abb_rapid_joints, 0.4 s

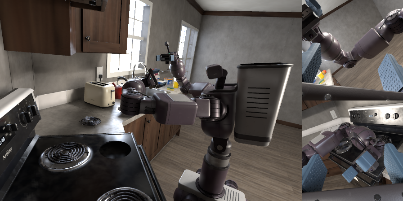R joints 74 49 -13 113 -65 55 -4, 524 -58 1406, 1 100 -7, 99 -2 -14, 94. L joints 85 60 -65 109 21 59 -146, 492 22 1284, -54 -78 30, -69 21 -70, 94. Torso joints 218. Camera 15 1095 1475, 42 -86 -30, -88 -47 11
T_ROB_R: MoveAbsJ [74.2,48.7,-12.8,112.8,-64.6,54.6,-4.0], vmax, fine, tool0;
T_ROB_R: g_MoveTo 94.0;
T_ROB_L: MoveAbsJ [85.5,59.8,-65.3,108.9,20.9,58.5,-146.0], vmax, fine, tool0;
T_ROB_L: g_MoveTo 94.0;
Set_torso [218.2];

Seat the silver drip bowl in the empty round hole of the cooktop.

T_ROB_L: MoveAbsJ [79.7,57.0,-65.5,101.9,21.1,33.3,-125.0], vmax, fine, tool0;
